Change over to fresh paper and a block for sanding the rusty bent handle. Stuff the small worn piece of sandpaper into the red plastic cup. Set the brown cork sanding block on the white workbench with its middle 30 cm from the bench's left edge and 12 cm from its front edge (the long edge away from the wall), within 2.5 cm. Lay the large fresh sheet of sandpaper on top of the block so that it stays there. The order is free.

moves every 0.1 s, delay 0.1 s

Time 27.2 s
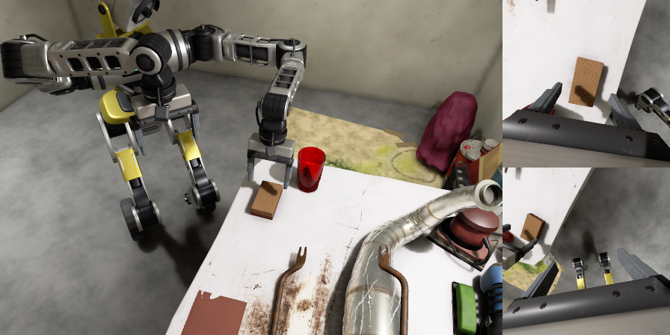C544 R454633406500600500411500455110e384590421 L510676416494598480405500531087e528627497

L498523495
L498528494
L498526495
L499521496
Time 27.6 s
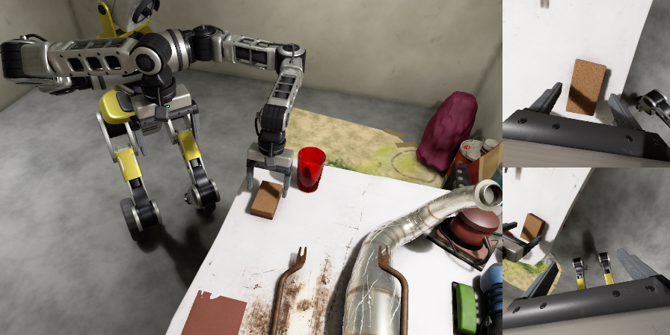C544 R454633406500600500411500455110e384590421 L509686414494598481405500531087e527631495

L499515497
L499508498
hold
hold
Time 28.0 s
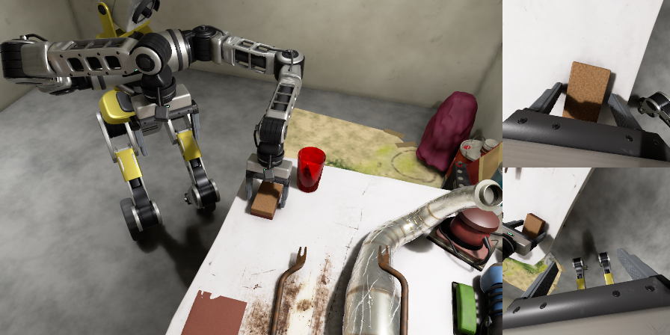C544 R454633406500600500411500455110e384590421 L509691413494598480405500531087e527633494

hold
L501500500500500500462
hold
L500500500
hold
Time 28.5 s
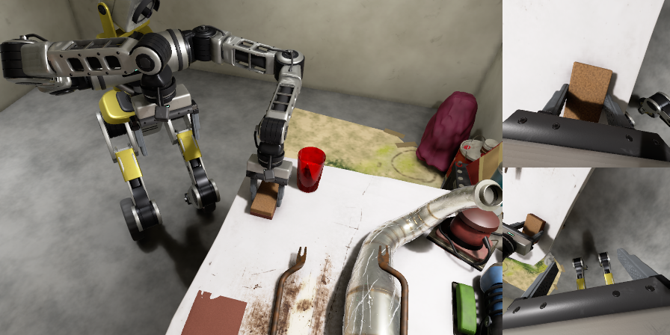C544 R454633406500600500411500455110e384590421 L509691413494598480405500531061e527633494

L500495500
L500487500
L500483493
L499485481
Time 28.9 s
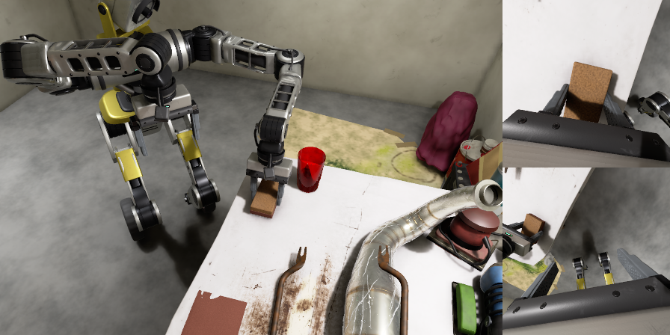C544 R454633406500600500411500455110e384590421 L509688413494598480405500531061e526632494

L499490470
L499495465
L500500464
L500502467
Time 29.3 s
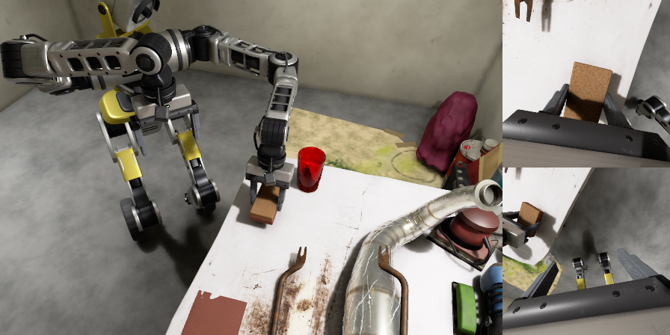C544 R454633406500600500411500455110e384590421 L508684400493598481405500531061e517631480

L500506474
L500512483
L500515491
L500513496
